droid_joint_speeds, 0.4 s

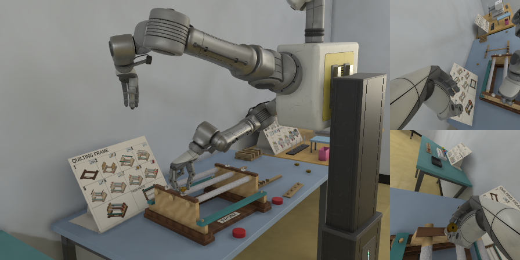R joints 54 -1 -86 89 24 -60 50, 437 290 191, 0 0 -100, 51 86 0, 19, tips 15 32 134, 26 68 136, 7 66 135, -11 47 60. L joints 75 106 -72 121 113 -48 -11, 534 429 529, 0 0 -100, -76 64 0, 28, tips 15 -28 134, 25 -73 135, 7 -73 135, -11 -73 131. Torso joints 931. Base. Camera -598 1245 739, 69 -69 -22, -71 -70 -3

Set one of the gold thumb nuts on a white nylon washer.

[-0.01, -0.01, -0.01, -0.02, 0.01, 0.00, -0.01, 0.81, 0.000, -0.033, 0.008, 0.004, 0.023, 0.006, -0.002, 0.012, 0.004, 0.000, 0.000, 0.000, 0.00, 0.00, 0.00, 0.00, 0.00, 0.00, 0.00, 0.73, 0.000, 0.000, 0.000, 0.000, 0.000, 0.000, 0.000, 0.000, 0.000, 0.000, 0.000, 0.000, 0.000, 0.000, 0.000, 0.000]
